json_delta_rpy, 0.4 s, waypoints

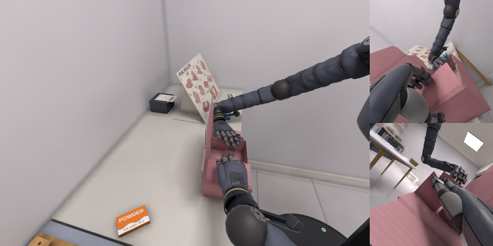R 476 -153 -8, -19 59 -78, -33 71 62, 29, tips 55 104 74, 27 143 97, 4 153 102, -18 145 97, -41 128 78. L 458 94 96, 21 -50 -84, -6 85 -52, 64, tips 15 -7 124, 21 -86 126, 4 -87 125, -13 -87 122, -27 -89 109. Base. Camera 474 461 543, 25 -79 -56, -96 -28 -4

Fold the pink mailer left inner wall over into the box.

{"right": {"position": {"x": -0.9, "y": -0.1, "z": -4.9}, "rotation": {"roll": -0.7, "pitch": 0.8, "yaw": 0.0}, "grip": 0.29, "thumb": {"thumb_x": -0.1, "thumb_y": -0.1, "thumb_z": 0.7}, "index": {"index_x": 0.2, "index_y": -1.1, "index_z": 1.4}, "middle": {"middle_x": 0.1, "middle_y": 0.1, "middle_z": -0.2}, "ring": {"ring_x": -0.1, "ring_y": 0.1, "ring_z": -0.1}, "little": {"little_x": -1.2, "little_y": -1.0, "little_z": -1.0}}, "left": {"position": {"x": 1.5, "y": -15.5, "z": -27.1}, "rotation": {"roll": 17.1, "pitch": 1.1, "yaw": 0.5}, "index": {"index_x": 0.6, "index_y": -0.7, "index_z": -0.3}, "middle": {"middle_x": 0.0, "middle_y": 0.7, "middle_z": 0.3}, "ring": {"ring_x": 0.0, "ring_y": -0.2, "ring_z": 0.0}, "little": {"little_x": 0.1, "little_y": 0.9, "little_z": 0.1}}, "base": {"forward": -0.1, "left": 0.0, "turn_left": 0.0}}
